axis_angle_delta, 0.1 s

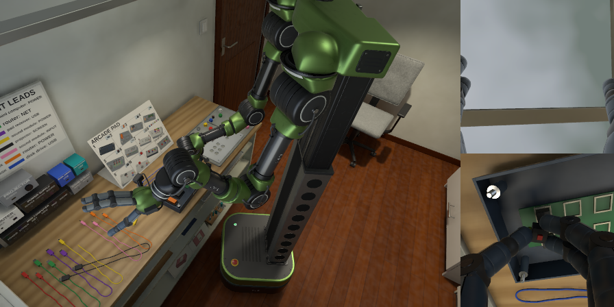R 410 -128 69, 0 -1 -100, 53 85 -1, 8, tips 0 -13 145, 12 11 146, -12 14 146. L 565 488 564, 87 48 -13, -11 -6 -99, 126, tips 0 75 145, 12 -74 147, -12 -74 147. Base. Camera 277 833 1184, -3 -70 -72, -100 -3 7

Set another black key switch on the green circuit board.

right position: 1.7 4.0 -1.7; rotation: 0.07 0.05 1.00 6.0; gripper: 0.0; thumb: 0.0 0.5 -0.1; index: 0.0 -0.2 -0.1; middle: 0.0 -0.7 -0.3
left position: 0.0 0.0 0.0; rotation: 0.09 -0.69 -0.72 0.1
base: 0.0 0.0 0.0
